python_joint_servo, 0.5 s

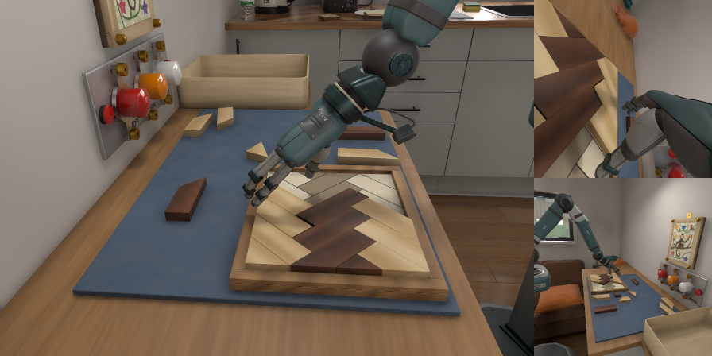R joints 8 31 123 -20 -41, 598 -86 66, 22 -43 -88, 91 40 3, 96, tips 15 -12 123, 24 105 124, 6 106 125. Torso joints 578. Base. Camera 773 446 382, -24 -85 -48, -96 28 -2
arm.servo_j([0.139, 0.538, 2.138, -0.354, -0.718])
arm.gripper.move(0.096)
arm.move_thumb(0.015, -0.012, 0.123)
arm.move_index(0.024, 0.105, 0.124)
arm.move_middle(0.006, 0.106, 0.125)
torso.move(0.578)
base.move(0.000, 0.000, 0.000)

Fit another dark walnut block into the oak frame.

arm.servo_j([0.317, 0.433, 2.367, -0.638, -0.640])
arm.gripper.move(0.063)
arm.move_thumb(0.015, 0.005, 0.125)
arm.move_index(0.024, 0.079, 0.126)
arm.move_middle(0.006, 0.082, 0.125)
